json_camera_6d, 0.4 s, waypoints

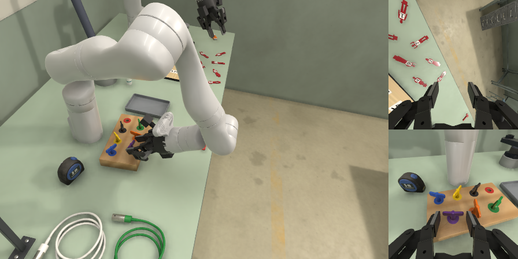R -182 48 843, -83 11 55, 37 -63 68, 50. L 98 -428 1155, 39 80 45, 73 3 -68, 56. Camera 717, 9 -70 -71
{"right": {"position": [-0.182, 0.048, 0.843], "rotation": [-0.426, -0.766, -0.482, 0.366, -0.633, 0.682], "gripper": 0.050}, "left": {"position": [0.098, -0.428, 1.155], "rotation": [0.563, -0.595, 0.573, 0.730, 0.033, -0.683], "gripper": 0.056}}

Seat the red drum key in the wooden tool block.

{"right": {"position": [-0.160, 0.026, 0.829], "rotation": [-0.328, -0.899, -0.290, 0.491, -0.425, 0.761], "gripper": 0.050}, "left": {"position": [0.098, -0.428, 1.155], "rotation": [0.563, -0.595, 0.574, 0.730, 0.033, -0.683], "gripper": 0.056}}
